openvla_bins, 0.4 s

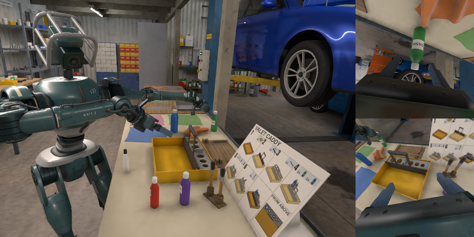R -67 44 873, 62 42 66, 61 27 -74, 110. L 229 -37 1543, 65 51 57, -46 -33 82, 75. Base. Camera 588, 4 -95 -31

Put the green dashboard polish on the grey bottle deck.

128 128 128 128 128 128 255 129 129 133 124 121 122 174 128 128 128
